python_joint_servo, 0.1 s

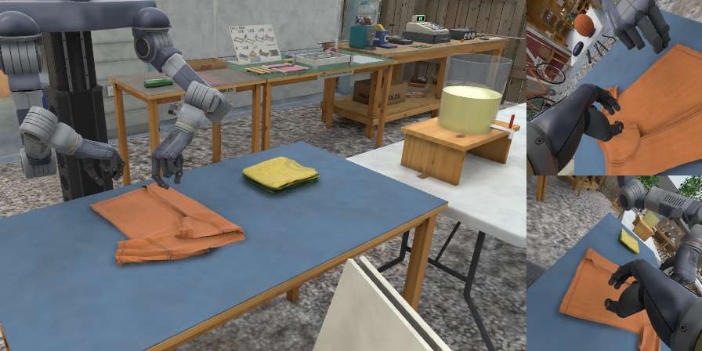R joints 16 12 -4 112 56 -115 -66, 360 -122 110, 2 18 -98, 12 98 18, 27, tips 15 26 124, 24 68 125, 6 68 125, -10 40 66, -22 39 59. L joints 15 57 -57 75 70 -78 -49, 523 -21 127, 12 2 -99, 1 100 2, 21, tips 15 -29 124, 24 -65 125, 6 -65 126, -10 -41 66, -21 -39 59. Torso joints 566. Base. Camera 1480 -600 639, -66 63 -41, 68 73 3
right.servo_j([0.285, 0.211, -0.068, 1.954, 0.969, -2.012, -1.154])
right.gripper.move(0.027)
right.move_thumb(0.015, 0.026, 0.124)
right.move_index(0.024, 0.068, 0.125)
right.move_middle(0.006, 0.068, 0.125)
right.move_ring(-0.010, 0.040, 0.066)
right.move_little(-0.022, 0.039, 0.059)
left.servo_j([0.262, 1.000, -0.990, 1.302, 1.216, -1.369, -0.857])
left.gripper.move(0.021)
left.move_thumb(0.015, -0.029, 0.124)
left.move_index(0.024, -0.065, 0.125)
left.move_middle(0.006, -0.065, 0.126)
left.move_ring(-0.010, -0.041, 0.066)
left.move_little(-0.021, -0.039, 0.059)
torso.move(0.566)
base.move(0.000, 0.000, 0.000)

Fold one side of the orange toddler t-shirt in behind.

right.servo_j([0.441, 0.281, -0.176, 1.883, 1.008, -2.007, -1.155])
right.move_thumb(0.015, 0.027, 0.124)
right.move_little(-0.021, 0.039, 0.060)
left.servo_j([0.328, 0.961, -0.994, 1.395, 1.222, -1.408, -0.823])
left.move_thumb(0.015, -0.029, 0.125)
left.move_index(0.024, -0.064, 0.125)
